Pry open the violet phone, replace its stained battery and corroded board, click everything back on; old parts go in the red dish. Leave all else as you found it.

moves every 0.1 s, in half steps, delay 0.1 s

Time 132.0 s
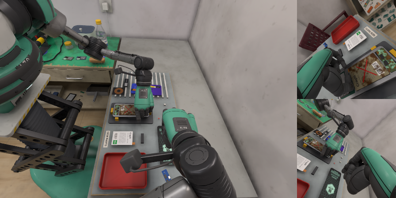C549 R520587301500597526497474596000t521544581i518547624m506544574r490540566l478538560e450573236 L499624338500600497497503600011t517472606i518436608m507456565r490458558l478460553e439594416

L500484500
L500476500t500499500i500499500m500500502r500500502l501500502
L500476500t500498500m500500505r500501505
L500486500m500500506r500500504
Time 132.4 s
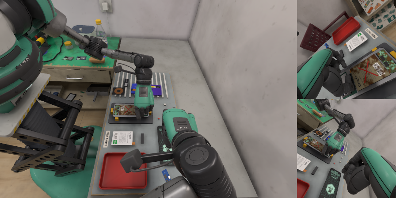C549 R520587301499597526497474596000t521544581i518547624m506544574r490540566l478538560e450573236 L499621338500600497497503600011t517473606i518436608m507456566r490458558l478460553e440593416

Lm500500506r500500503l500500502
L500498500r500500502
Lm499500503r500500502l500500502
Lr500500502
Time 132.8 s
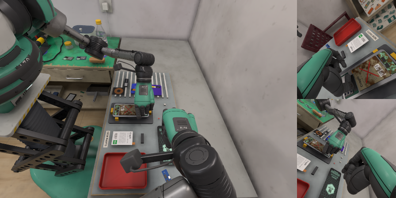C549 R520587301499597526497474596000t521544581i518547624m506544574r490540566l478538560e450573236 L499619338500600497497503600010t517471606i518435608m507456573r490459563l478460556e441593417

Ll500500502
L500506500
L500518500500498500500r500501501
L500524502
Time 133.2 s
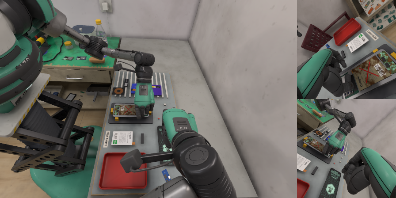C549 R520587301499597526497474596000t521544581i518547624m506544574r490540566l478538560e450573236 L499621338500600497497503600010t517471606i518435608m506457574r490459565l478460558e440593416

L500520502r500501501
L500512500l501501501
L498508498
L498506500
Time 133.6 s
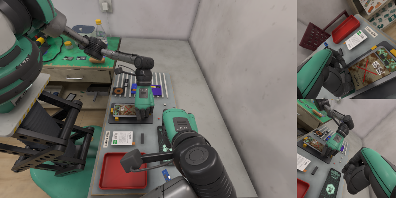C549 R520587301499597526497474596000t521544581i518547624m506544574r490540566l478538560e450573236 L500624338500600497497503600010t517471606i518435608m506457574r490460566l478460559e439594416

hold
L500504500
hold
Lt501501502
Lt500496501i500505500
hold
Li500505500
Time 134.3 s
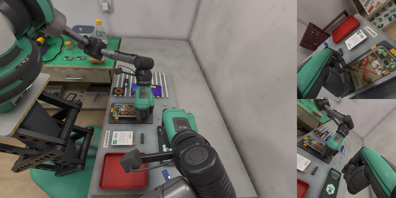C549 R520587301500597526497474596000t521544581i518547624m506544574r490540566l478538560e450573236 L500624339500600497497503600009t517470606i518436608m506457574r490460566l479461559e439594416

Li500504500
L500504498t500498501i500500499
Li500500499
Lt501501500i501503499
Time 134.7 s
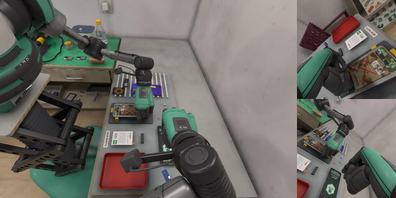C549 R520587301500597526497474596000t521544581i518547624m506544574r490540566l478538560e450573236 L500624338500600497497503600004t517466606i518439608m506457574r490460566l479461559e439594416

Lt501499499i501506498m500500498r500500498l500500499
Lm500500497l500500498
Lt501498499r500500497
Lm500500498r500499498l500500498
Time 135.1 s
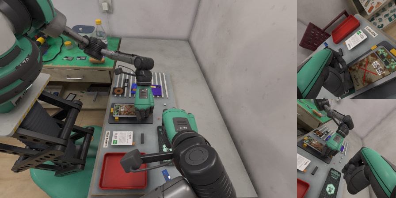C549 R520587301500597526497474596000t521544581i518547624m506544574r490540566l478538560e450573236 L500624338500600497497503600003t517467605i518441607m506457572r490460565l478461558e439594416

Lr500499498
Lm500500498
L498502500
L498500500
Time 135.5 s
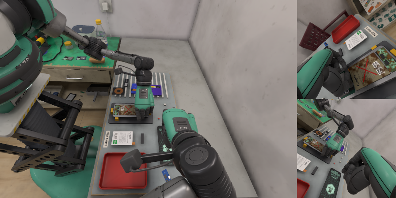C549 R520587301500597526497474596000t521544581i518547624m506544574r490540566l478538560e450573236 L500624338500600497497503600002t518466605i518441607m506456570r490459562l478461556e439594416

hold
L500498500
hold
L498496500
hold
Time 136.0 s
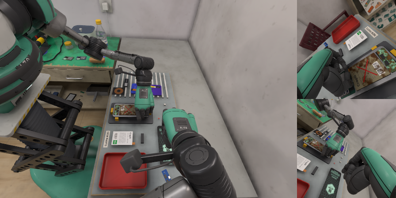C549 R520587301499597526497474596000t521544581i518547624m506544574r490540566l478538560e450573236 L500624338500600497497503600002t518466605i518441608m506457569r490459562l478461556e439594416

L500496502
L500496502
hold
L500496500
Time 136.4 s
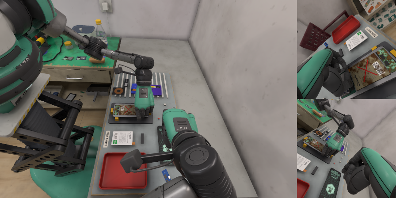C549 R520587301499597526497474596000t521544581i518547624m506544574r490540566l478538560e450573236 L500623338500600497497503600002t518466605i518441608m506457569r490459562l478461556e439594416

L500494500
L500492498
L500490500t499498499
L500490500
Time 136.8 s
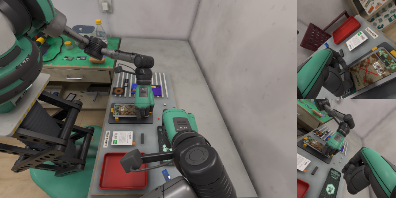C549 R520587301499597526497474596000t521544581i518547624m506544574r490540566l478538560e450573236 L500622338500600497497503600002t518466605i518441608m506457569r490459562l478461556e440594417

hold
Lt499497499i501505498
hold
hold
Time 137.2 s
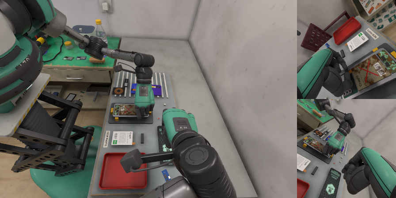C549 R520587301499597526497474596000t521544581i518547624m506544574r490540566l478538560e450573236 L500621338500600497497503600002t518466606i518441608m506457569r490459562l478461556e440593417

L505494515500502500500t501497499r500500499
L515486532l501499499
L528488553500504500500
L536494572500504502500m500500499r500499499
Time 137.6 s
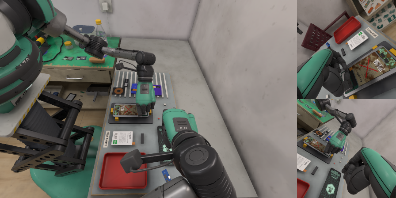C549 R520587301500597526497474596000t521544581i518547624m506544574r490540566l478538560e450573236 L502619343500600497498503600002t517466606i519443607m506457569r490459562l479460556e441592419

L539496580500504502500l500500499
L539498580500506500500m500499498r500499499
L539500580500506500500r500500499l500500499
L539502580500504500500r500500498
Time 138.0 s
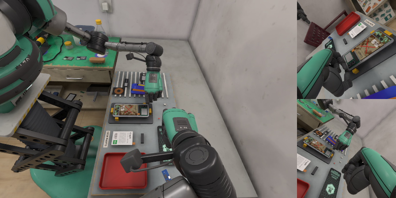C549 R520587301500597526497474596000t521544581i518547624m506544574r490540566l478538560e450573236 L509619358500600496501504600002t517466606i519443607m506456568r490458561l479460555e442588422

L537510578502504500500m500500499
L536520572502506500500l500499499
L523530548
L511532522m500500499
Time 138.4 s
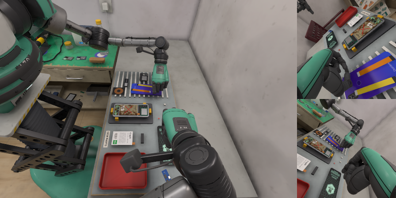C549 R520587301500597526497474596000t521544581i518547624m506544574r490540566l478538560e450573236 L518621374499600497505503600002t517466606i519443607m506456567r490458559l478460554e444584424

L503520505r500499499
L500506500
hold
hold
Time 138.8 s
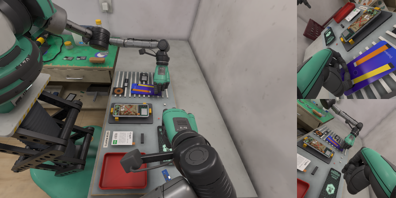C549 R520587301499597526497474596000t521544581i518547624m506544574r490540566l478538560e450573236 L519625377499600497505503600002t517466606i519443607m506456566r490458558l478459553e445584424

L500504498500502500500l501500499
L502508498m500500499
L502508498
L500506500
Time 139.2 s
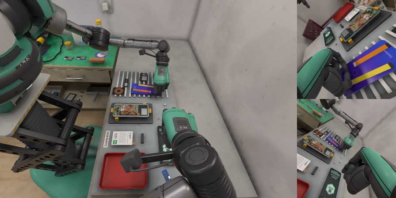C549 R520587301499597526497474596000t521544581i518547624m506544574r490540566l478538560e450573236 L519626377499600497506503600002t517466606i519443607m506456565r490458558l479459553e445585423

L498504500
hold
hold
Lt500498499i500502499
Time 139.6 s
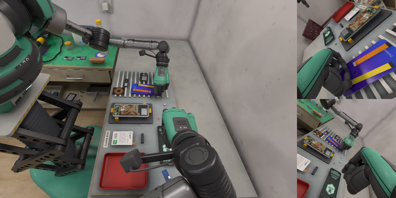C549 R520587301500597526497474596000t521544581i518547624m506544574r490540566l478538560e450573236 L519627377500600497506503600002t517466606i519443607m506456565r490458558l479459552e445585423

Lt500500501i500501500
Lt500501500i500499500
Lt500502500i500498500
Lt500503500i500497500
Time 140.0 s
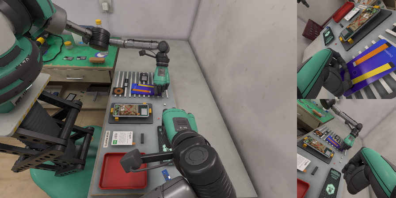C549 R520587301500597526497474596000t521544581i518547624m506544574r490540566l478538560e450573236 L519627377500600497506503600002t517466606i519442608m506456565r490458558l479459552e445585423

Lt500504501i499497500
L500502500t500506501i499495500
Li499495500
Lt500505501i500496500
